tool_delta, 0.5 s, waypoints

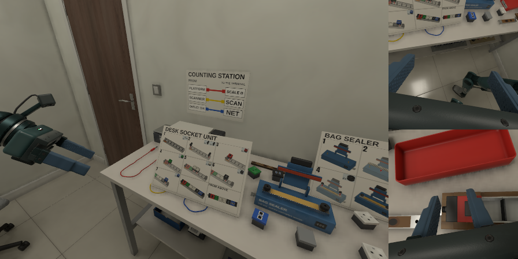R 732 455 109, 23 76 61, 95 -2 -33, 39. L -263 222 311, 72 66 22, 48 -24 -84, 110. Base. Camera 564, 0 41 91, 100 0 0

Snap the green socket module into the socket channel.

R563440470538484451523 L500500500 B500500500
